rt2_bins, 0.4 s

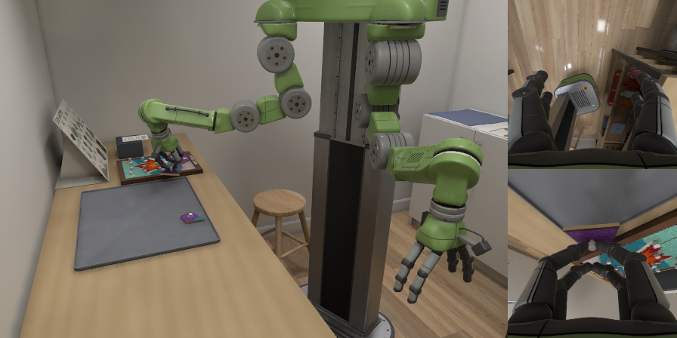R 288 -527 80, -38 -22 -90, 52 -85 -1, 8, tips 18 -12 146, 18 12 146, -18 6 144, -18 -8 144. L 336 465 97, 0 0 -100, 93 -36 0, 126, tips 18 74 147, 18 -74 147, -18 -74 147, -18 74 147. Base. Camera 1050 674 601, -66 -66 -37, -71 71 -1

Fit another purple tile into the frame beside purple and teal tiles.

0 117 81 133 129 128 219 255 128 128 128 128 128 128 128 128 128 128 128 128 128 128 128 128 128 128 0 128 128 128 128 128 128 128 128 128 128 128 128 128 128 128
